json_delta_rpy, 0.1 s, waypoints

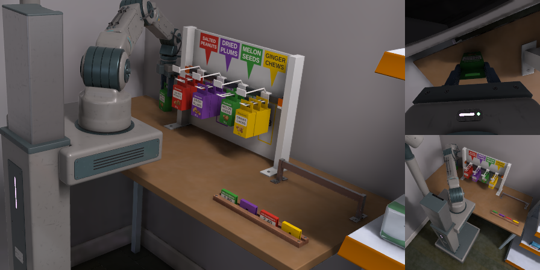R 623 401 79, 0 0 -100, -26 -97 0, 53. Base. Camera -724 -1176 707, 66 66 -36, 73 -68 8

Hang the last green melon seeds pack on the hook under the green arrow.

{"arm": {"position": {"x": 0.1, "y": 0.2, "z": 6.8}, "rotation": {"roll": -0.2, "pitch": -0.5, "yaw": 0.5}, "grip": 0.47}, "base": {"forward": 0.1, "left": 0.0, "turn_left": 0.0}}
